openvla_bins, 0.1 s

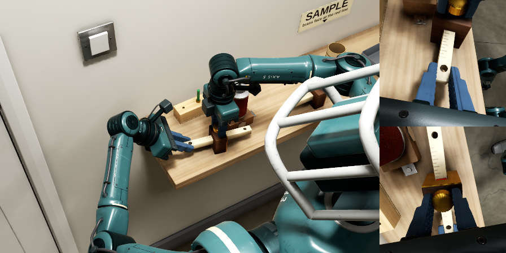R 76 2 1313, -1 63 77, 40 71 -58, 26. L -8 47 1323, 71 23 66, 31 74 -60, 17. Base. Camera 1084, 1 -64 -76

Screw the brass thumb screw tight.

128 128 128 128 128 128 1 128 128 128 128 128 128 1 128 128 128
